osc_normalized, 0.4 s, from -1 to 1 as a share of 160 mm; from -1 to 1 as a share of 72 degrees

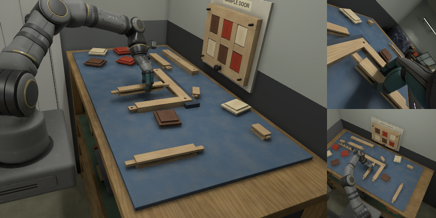R 469 209 54, 0 -5 -100, 1 -100 5, 17, tips 12 23 104, 17 52 105, 4 53 106. Base. Camera 150 -642 482, 36 79 -49, 92 -39 6

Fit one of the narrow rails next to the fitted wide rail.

[0.044, -0.001, -0.092, -0.004, -0.002, -0.007, 0.94, 0.000, 0.000, 0.000, 0.000, 0.000, 0.000, 0.000, 0.000, 0.000, 0.000, 0.000, 0.000]
